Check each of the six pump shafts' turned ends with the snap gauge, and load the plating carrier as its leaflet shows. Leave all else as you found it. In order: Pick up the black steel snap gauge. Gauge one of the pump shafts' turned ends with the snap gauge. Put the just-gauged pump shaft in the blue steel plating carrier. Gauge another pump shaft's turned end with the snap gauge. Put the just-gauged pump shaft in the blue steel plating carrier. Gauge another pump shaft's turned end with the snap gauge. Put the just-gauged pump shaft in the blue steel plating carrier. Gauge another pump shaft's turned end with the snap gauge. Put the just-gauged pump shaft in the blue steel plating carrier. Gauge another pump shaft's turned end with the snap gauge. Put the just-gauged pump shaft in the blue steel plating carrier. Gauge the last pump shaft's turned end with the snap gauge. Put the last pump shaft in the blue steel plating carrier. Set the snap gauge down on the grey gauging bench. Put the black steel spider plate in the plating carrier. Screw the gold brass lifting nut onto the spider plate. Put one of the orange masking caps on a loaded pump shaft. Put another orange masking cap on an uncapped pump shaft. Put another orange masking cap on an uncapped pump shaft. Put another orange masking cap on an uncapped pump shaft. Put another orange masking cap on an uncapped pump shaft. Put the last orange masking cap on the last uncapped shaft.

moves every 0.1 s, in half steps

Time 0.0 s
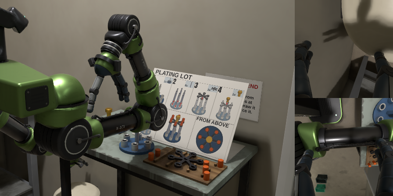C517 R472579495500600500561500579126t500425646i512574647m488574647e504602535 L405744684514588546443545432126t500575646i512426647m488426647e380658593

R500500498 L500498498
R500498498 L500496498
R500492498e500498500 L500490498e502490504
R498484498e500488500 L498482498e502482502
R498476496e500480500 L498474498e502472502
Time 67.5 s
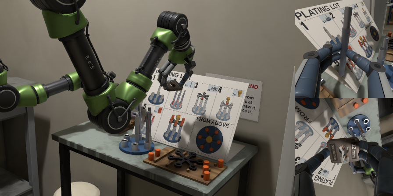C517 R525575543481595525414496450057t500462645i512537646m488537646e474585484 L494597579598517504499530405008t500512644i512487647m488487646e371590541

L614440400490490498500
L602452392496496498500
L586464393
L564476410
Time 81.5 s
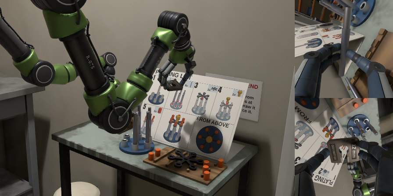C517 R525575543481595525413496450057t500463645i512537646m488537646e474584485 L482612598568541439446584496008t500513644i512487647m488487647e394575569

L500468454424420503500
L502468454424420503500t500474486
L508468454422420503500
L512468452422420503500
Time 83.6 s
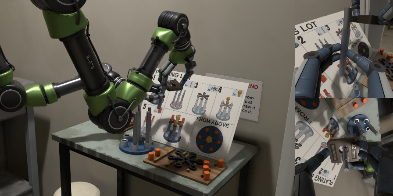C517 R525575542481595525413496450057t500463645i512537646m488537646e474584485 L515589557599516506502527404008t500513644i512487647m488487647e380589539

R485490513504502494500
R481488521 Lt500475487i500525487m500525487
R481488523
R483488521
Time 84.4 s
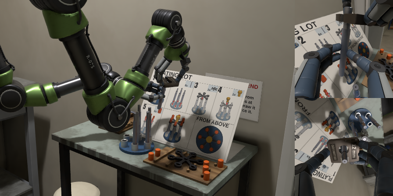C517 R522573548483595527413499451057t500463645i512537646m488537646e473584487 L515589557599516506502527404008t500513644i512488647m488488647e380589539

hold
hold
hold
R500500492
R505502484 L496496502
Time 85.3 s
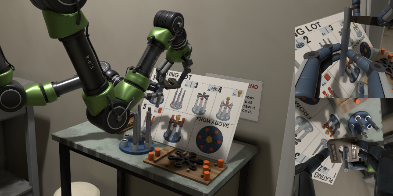C517 R524574545483595527413498451057t500463645i512537646m488537646e473585485 L512587561599516506502527404008t500513644i512488647m488488647e379589539

L411492567492502496500
R502500490 L400508548490502494500
L391530516486504491500
L389550482482504489500
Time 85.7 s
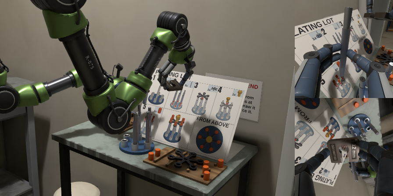C517 R525575543482595526413496451057t500463645i512537646m488537646e473585484 L498588569599514504501522403008t500513644i512488647m488488647e370591538

L394568446480504487500
L405580418478504487500
L424586401478504487500
L442586396478506487500
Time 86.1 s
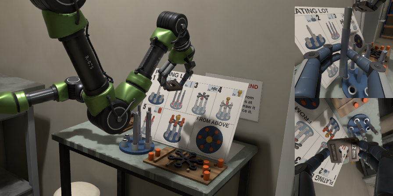C517 R525575542482595526413496451057t500463645i512537646m488537646e473585484 L483599559600508501500512401008t500513644i512488647m488488647e355592529

L464578403480506489500
L481566419484504491500
L494548444488502494500
L501532464
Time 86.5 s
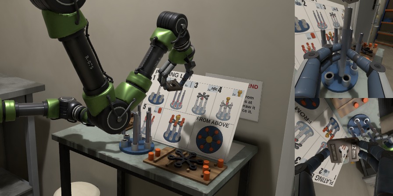C517 R525575542482595526413496451057t500463645i512537646m488537646e473585484 L479610546600503498498502400008t500513644i512488647m488488647e349591525

L505516480496502498500
L502506490
hold
hold
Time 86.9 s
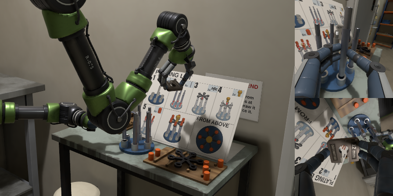C517 R525575542482595526413496451057t500463645i512537646m488537646e473585484 L480613543600502497497500400008t500513644i512488647m488488647e349591526

hold
L498506500
L498514500500500498500
L498524500
L498530500
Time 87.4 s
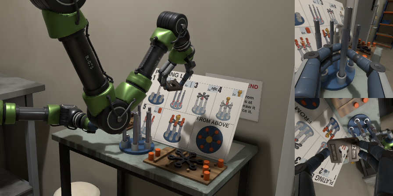C517 R525575542482595526413496451057t500463645i512537646m488537646e473585484 L480615543600501497497500400008t500513644i512488647m488488647e350592526

L498536498
L498536498
L498526498
L498514500
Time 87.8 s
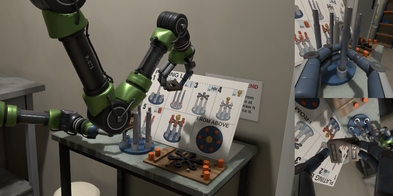C517 R525575542482595526413496451057t500463645i512537646m488537646e473585484 L480620543600501497497500400008t500513644i512488647m488488647e351592527

hold
hold
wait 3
L498500498t500476488i500525486m500525486
hold
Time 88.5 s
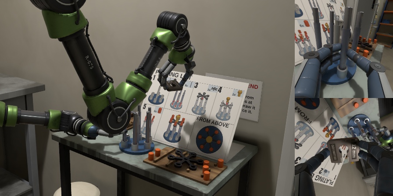C517 R525575542482595526413496451057t500463645i512537646m488537646e473585484 L480621543600501497497500400008t500513645i512488646m488488646e351592527

hold
Lt500487494i500513494m500513494
L496502500t500499500i500500501m500500501
Lt500501499i500498500m500498500
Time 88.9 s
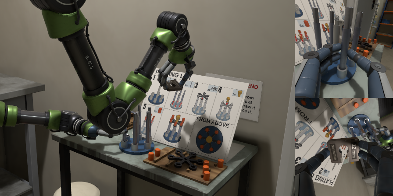C517 R525575542482595526413497451057t500463645i512537646m488537646e473585484 L480621543600501497497501400011t500515645i512487647m488487647e351592527

L494500500t500502500i500497500m500497500
L486500499t500503499i500497499m500497499
L476498501t500504500i500495500m500495500
L467498513500500502500t500504500
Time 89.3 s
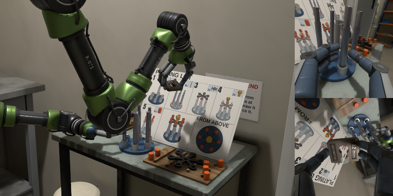C517 R525575542482595526413496451057t500463645i512537646m488537646e473585484 L478621544600501497497500400019t500519645i512482647m488482647e350592526

L465498529504500506500t500502501i500498500m500498500
L466496553513502521500
L471496575525502537500t500501501
L480496601538504558500t500499500
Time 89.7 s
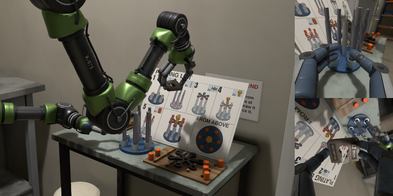C517 R525575542482595526413497451057t500463645i512537646m488537646e473585484 L473621551599513496495508400022t500520646i512481647m488481646e349591524

L489498626547504572500
L500498648551504580500
L510500662551502580500
L521500669549500578500
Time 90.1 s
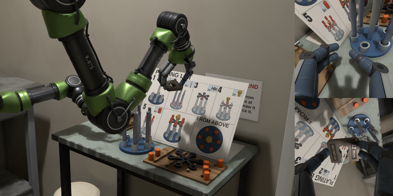C517 R525575542482595526413497451057t500463645i512537646m488537646e473585484 L474622573586550502485530406021t500519645i512481647m488481646e359592532

L531500669547500574500
L542500666545502572500t500496499i500503499m500503499
L550500662545502572500t500501500i500501500m500499500
L554500652545502570500t500497499i500503499m500503499
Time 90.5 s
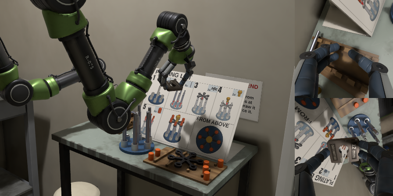C517 R525575543482595526413497451057t500463645i512537646m488537646e473585484 L479624600562577517470543415019t500518645i512483646m488482646e381587549

L557500642543502568500t500501501i500500501m500500501
L551498622540504562500
L546498600534504553500
L535498573524504541500
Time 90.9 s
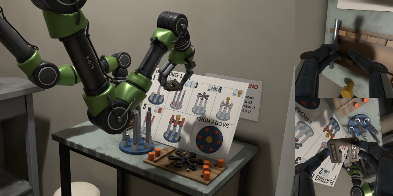C517 R525575543482595526413496451057t500463645i512537646m488537646e473585484 L487625619536587533454547425019t500519646i512483647m488482647e402573563

L526498551519502529500
L515498529
hold
hold
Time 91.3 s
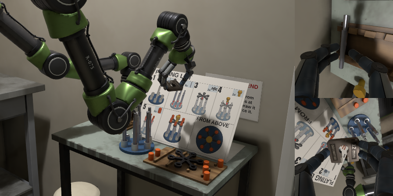C517 R525575542482595526413496451057t500463645i512537646m488537646e473585484 L489625625527588538449547428019t500519646i512483647m488482647e411565567

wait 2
L498498500
L498500500
L502512506
L506526512
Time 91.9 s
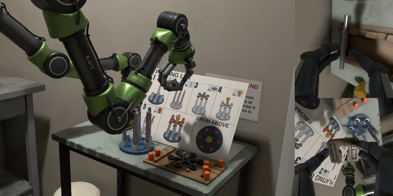C517 R525575542482595526413496451057t500463645i512537646m488537646e473585484 L490626625527588538449547428019t500519646i512483647m488482647e412564567

L509536516
L509538516t500495500i500505500m500505500
L508528512t500494500i500506500m500506500
Rt500533489m500475495 L502516508t500494500i500506500m500506500
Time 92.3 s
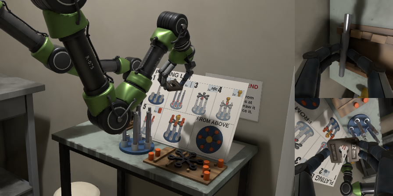C517 R525575542482595526413496451057t500463645i512537646m488537646e473585484 L492632628527588538449547428012t500515646i512486647m488486647e415560570

L500506504t500499499i500506499m500506499
Lt500492497i500506498m500505498
Lt500481491i500514494m500513494
Lt500471484i500521489m500521489
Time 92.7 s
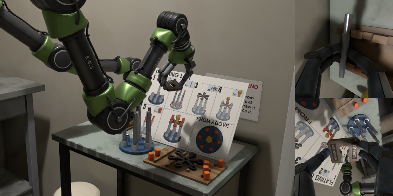C517 R525575542482595526413497451057t500463645i512538646m488538647e473585484 L492632628527588538449547428009t500514645i512488647m488488647e416559571

Rt500531490m500473494 Lt500470482i500523487m500523488
Lt500471483i500523488
L496496500t500472484
L496484500
L496468498
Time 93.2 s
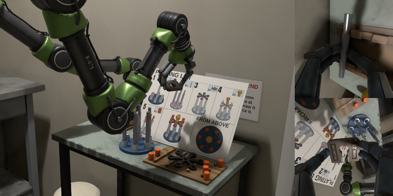C517 R525575542482595526413496451057t500463645i512538646m488538647e473585484 L492632628527588538449547428008t500513644i512488647m488488646e416559571

L494456494500500498500
L489450486498500494500
L475442471493500486500
L462436454487500473500
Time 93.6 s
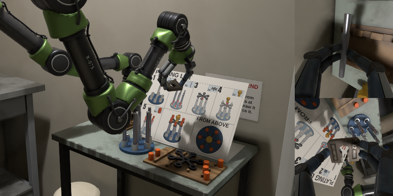C517 R525575542482595526413496451057t500463645i512538646m488538647e473585484 L491625627530588537450548428008t500513644i512488647m488488646e412563569

L445428430480500455500
R496496500 L433422409472498439500
L434416391467498427500
L447410380463500419500
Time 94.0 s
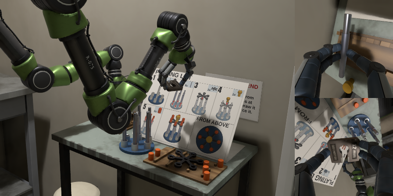C517 R525575543481595526413496451057t500463645i512538646m488538647e473585484 L483614614553581527464550421008t500513644i512488647m488488646e394579560

L477410377461500414500
L509410380461500412500
L544416386461498416500
L572422389463498423500
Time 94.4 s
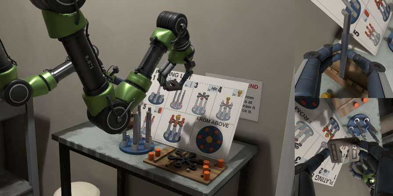C517 R525575542482595526413496451057t500463645i512538646m488538647e473585484 L483600596583554513486544411008t500513644i512488647m488488646e378588548

L592434389469498433500
L602444390472500443500
L605456384478500455500
L603466380483500465500
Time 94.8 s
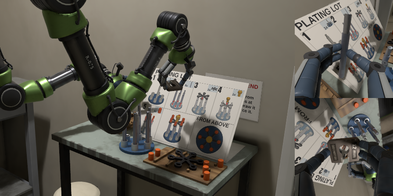C517 R525575543482595526413496451057t500463645i512538646m488538647e473585484 L499591578596526507499532405008t500513644i512488647m488488646e376589543

L591474383489500476500
L576480391
L557486412496500492500
L541490434
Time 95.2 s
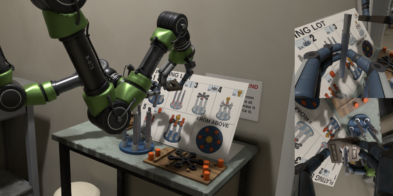C517 R525575542482595526413496451057t500463645i512538646m488538647e473585484 L512587561598517507502527404008t500513644i512488647m488488646e379589540

L524494459
L511496478500500498500
hold
hold
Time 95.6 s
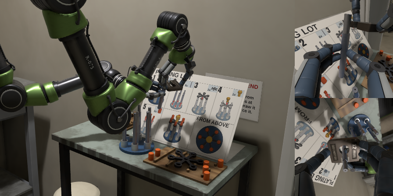C517 R525575542482595526413496451057t500463645i512538646m488538647e473585484 L515587556599516507502527404008t500513644i512488647m488488646e380588539

hold
hold
R494492510
R489488520
R485484527
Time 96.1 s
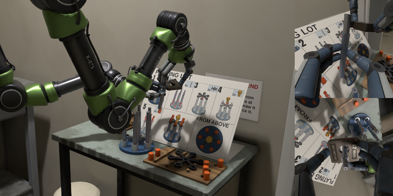C517 R525574544482595526413497451057t500463645i512538646m488538647e474584485 L515587556599516507502527404008t500513644i512488647m488488646e380588539

R483484527 Lt500473485i500524488m500524488
R483486525
R485488519
R487492514
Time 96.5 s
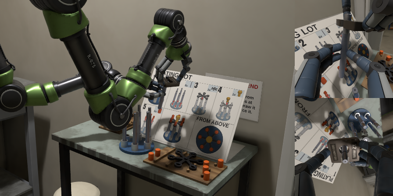C517 R522572548482595526413496451057t500463645i512538646m488538647e474584488 L515587556599516507502527404008t500513645i512488647m488488646e380588539

hold
hold
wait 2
R502498492
R507502482 L496496502
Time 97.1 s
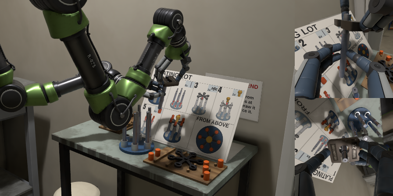C517 R522572549482595526413497451057t500463645i512538646m488538647e474583488 L515587556599516507502527404008t500513645i512488647m488488646e380588539

R509506474 L487492514
R511508470 L475488529
R509508472500498500500 L448490546
R507508474498498500500 L420496555
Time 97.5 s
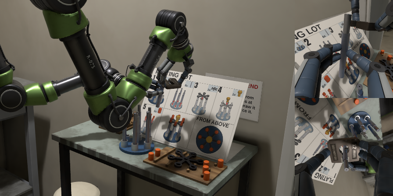C517 R524574545481595526413496451057t500463645i512538646m488538647e474584486 L513585560599516507502527404008t500513645i512488647m488488646e379589539

L390512552494500496500
R500500490 L372528537488502494500
L367552513480504489500
L374570487475506485500
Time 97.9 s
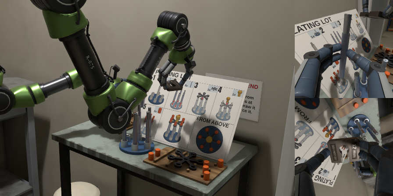C517 R525575543481595525413496450057t500463645i512538646m488538647e474585485 L495589567599514505502522403008t500513644i512488647m488488646e367591536

L393586464471508483500
L416592451471508483500
L446586448475506485500
L472574453478504487500
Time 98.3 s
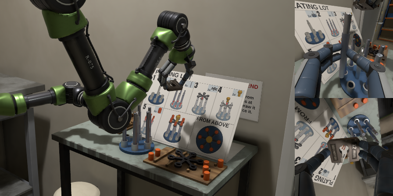C517 R525575542481595525413496450057t500463645i512538646m488538647e474584485 L481603560600506499499507400008t500513644i512488647m488488646e355592528

L493556466484504491500
L505538478
L508522490
hold
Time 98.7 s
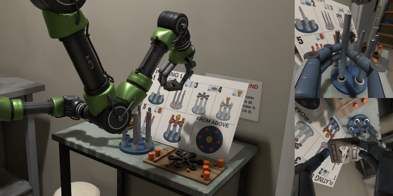C517 R525575543481595525413496450057t500463645i512538646m488538647e474584485 L481610556600502497497501400008t500513644i512488647m488488646e355592528

hold
hold
hold
L496506498500500498500
L498514498498500496500t500474486i500525487m500524487
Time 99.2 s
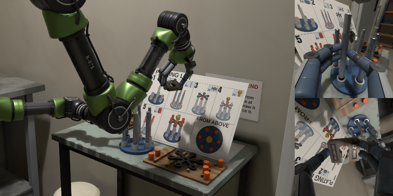C517 R525575543481595525413496450057t500463645i512538646m488538647e474584485 L481611556600502497497501400008t500513644i512488647m488488646e355592528

L498524498
L498530498
L498534498
L498534498
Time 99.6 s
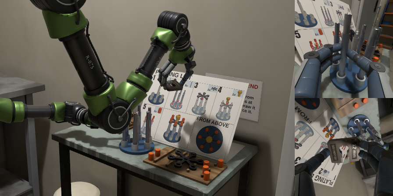C517 R525575543481595525413496450057t500463645i512538646m488538647e474584485 L481615556600500497497500400008t500513645i512488646m488488646e356592529

L498526498
hold
hold
hold
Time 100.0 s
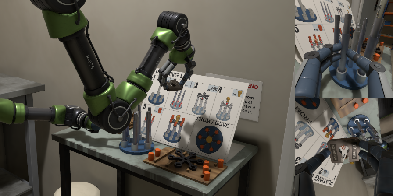C517 R525575543481595525413496450057t500463645i512538646m488538647e474584485 L481619556600500497497500400008t500513645i512488646m488488646e357592530

hold
R494494502500498500500 L496500500t500480490i500519491m500519491
R490492504498496500500 L494500500t500493498i500507498m500507498
R484488509498494498500 Lt500501500i500499500m500499500
R477488513496492496500 L492500498t500502500i500498500m500498500
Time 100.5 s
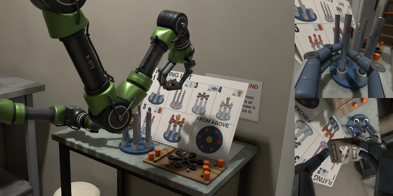C517 R524574543481595524414496449057t500463645i512538646m488538647e474584485 L481619556600500497497500400011t500515645i512487647m488487647e357592530

R467486519496488494500 L484498499t500503499i500497499m500497499
R459488522494484494500 L474498501t500503499i500496499m500496499
R449492526492482492500 L466498507t500504500i500495500m500495500
R441496528492480492500 L463498513
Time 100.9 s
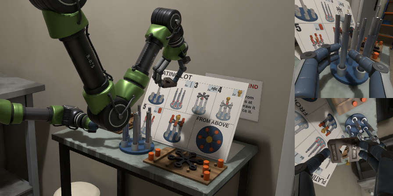C517 R519573546483596520418497443057t500463645i512538646m488538647e473584488 L478619556600500497497500400018t500518644i512483646m488483646e355592528

R433502531492480492500 L463498523t500502501
R431506531494482492500 L463498533t500502501i500498500m500498500
R429512531494482492500 L462498539
R429516529494484494500 L464498543t500502500i500498500m500498500
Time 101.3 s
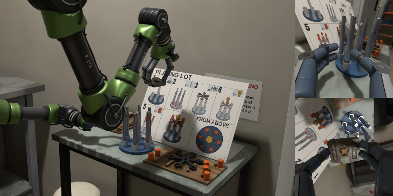C517 R509574551486598514424498435057t500463645i512538646m488538647e468585490 L472619560600500497497500400024t500521645i512480647m488480646e354592527

R429522527494486494500 L466498545
R429526525496486496500 L468496547t500502500
R431528525496486496500 L470496547i500499500m500499500
R431530525496486496500 L472494547i500499500m500499500
